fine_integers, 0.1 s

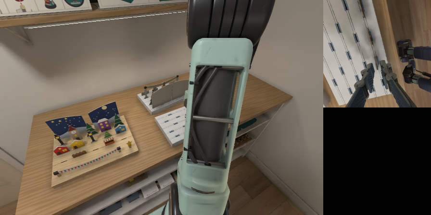R 355 -249 86, 0 1 -100, -100 -1 0, 18. Base. Head -27 43. Camera -6 97 636, 66 -33 -68, -45 -89 0
35508,-24949,8581,-22261,22107,61,1797,0,0,0,-4685,7458

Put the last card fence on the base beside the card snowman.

35667,-24292,10756,-22259,22106,75,1800,-3,-2,0,-4657,7452
